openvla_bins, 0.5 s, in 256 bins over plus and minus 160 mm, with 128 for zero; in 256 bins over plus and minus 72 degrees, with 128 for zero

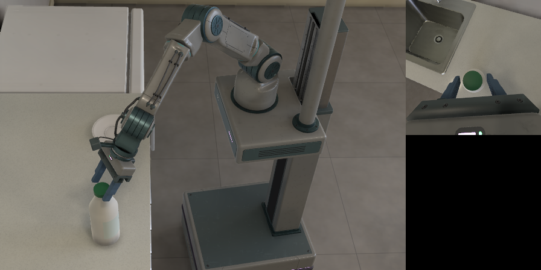R -270 141 1685, -48 76 44, -49 -65 58, 62. Camera 1545, 6 -69 -72

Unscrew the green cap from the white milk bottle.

129 128 126 128 128 128 117
